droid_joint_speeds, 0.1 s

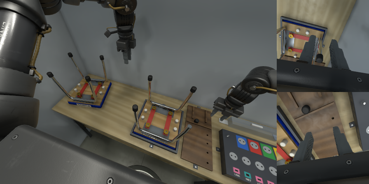R joints 101 32 -127 93 -59 8 -17, 549 -299 191, 0 0 -100, -22 -98 0, 40. L joints 122 21 -126 81 -72 34 -125, 601 249 410, 0 -1 -100, 100 -2 0, 29. Torso joints 822. Base. Camera 123 25 754, 61 21 -76, 32 -95 0

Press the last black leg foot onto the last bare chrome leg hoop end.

[-0.49, -0.33, 0.06, -0.59, 0.19, -0.09, -0.46, 0.63, 0.01, 0.00, 0.00, 0.02, 0.00, 0.00, 0.01, 0.73, -0.002, 0.000, 0.000, 0.00]
